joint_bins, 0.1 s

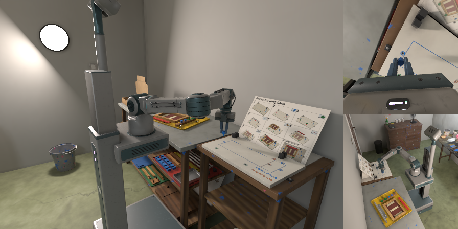R joints 80 82 89 108 -83 87 -3, 489 -240 85, 0 0 -100, 50 -86 0, 16. Torso joints 519. Base. Camera -377 -947 522, 54 79 -29, 82 -57 -1

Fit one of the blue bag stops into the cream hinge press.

128 128 128 127 128 128 127 0 128 128 128 128
